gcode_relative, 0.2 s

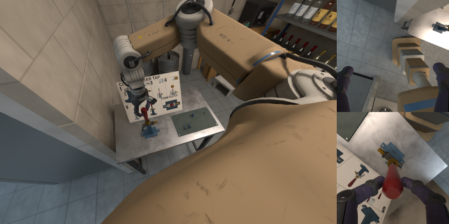R 412 -174 259, 0 0 -100, -29 96 0, 22, tips 0 -20 145, 0 19 146. L 372 222 613, 0 0 -100, 0 -100 0, 126, tips 0 75 146, 0 -74 147. Base. Head -40 54. Camera 71 -47 734, 44 -38 -81, -65 -76 0

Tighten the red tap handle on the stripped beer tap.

T1 G91 G1 X-0.3 Y0.5 Z-0.1 A-0.1 B0.1 C-23.1 S8.0
